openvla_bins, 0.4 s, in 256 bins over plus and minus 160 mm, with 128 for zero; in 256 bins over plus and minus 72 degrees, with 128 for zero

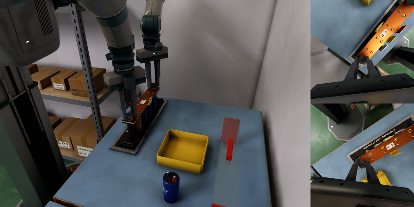R -94 38 790, 3 86 52, 86 -28 42, 28. L -8 -87 995, 3 86 51, -88 27 -39, 28. Base. Camera 557, -3 -86 -52

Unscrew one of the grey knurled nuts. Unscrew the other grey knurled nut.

128 128 128 125 54 84 0 128 128 128 125 55 84 0 128 128 128
